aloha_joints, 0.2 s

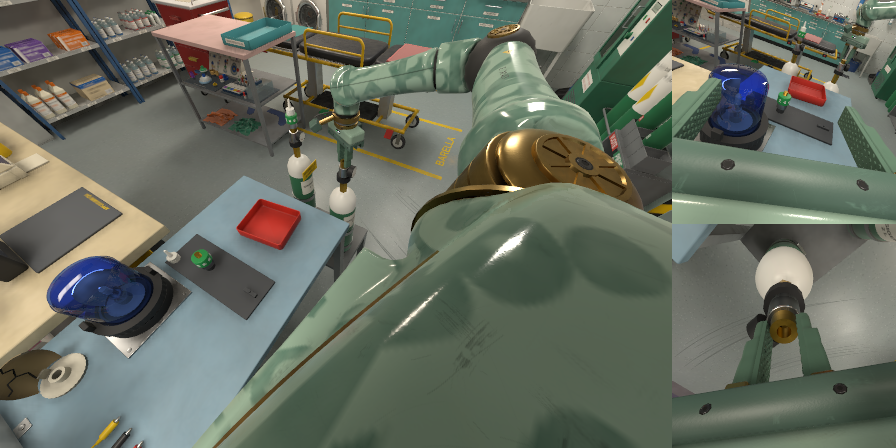R joints 103 76 -118 90 116 -83 145, 418 -506 125, 0 0 -100, 95 -31 0, 24. L joints -2 50 5 107 149 -67 123, 425 266 239, 41 -91 -7, -91 -42 4, 110. Torso joints 408. Base. Camera 89 -56 574, 36 -45 -82, -78 -63 0
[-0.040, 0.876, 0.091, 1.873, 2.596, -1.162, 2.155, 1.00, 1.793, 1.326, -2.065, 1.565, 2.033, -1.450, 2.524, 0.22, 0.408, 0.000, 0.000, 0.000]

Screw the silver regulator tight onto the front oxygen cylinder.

[-0.039, 0.876, 0.090, 1.872, 2.596, -1.163, 2.155, 1.00, 1.795, 1.324, -2.065, 1.564, 2.034, -1.450, 2.545, 0.14, 0.408, 0.000, 0.000, 0.000]
